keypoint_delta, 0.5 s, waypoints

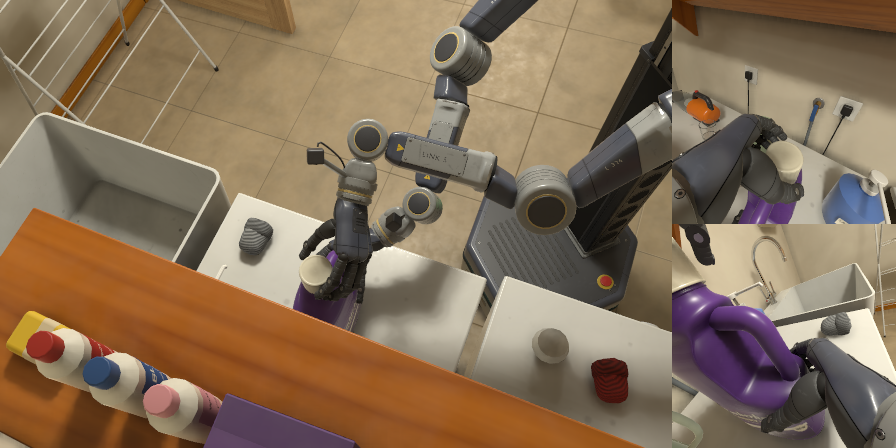R -126 1125 386, -35 48 -81, -92 -1 39, 81, tips 14 -6 124, 21 90 126, 4 90 126, -12 89 122, -28 89 109. L -139 937 349, -66 64 -40, -40 15 90, 68, tips 15 -5 124, 21 -88 125, 4 -88 125, -13 -88 121, -27 -89 109. Camera 1214, -10 90 42, 99 11 0

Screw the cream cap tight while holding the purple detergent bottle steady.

R499499500486501506514503496t501527503i499480499m500490499r500494499l500500500 L497501509500500481521497483t500500500m500500500r500500500l500499500
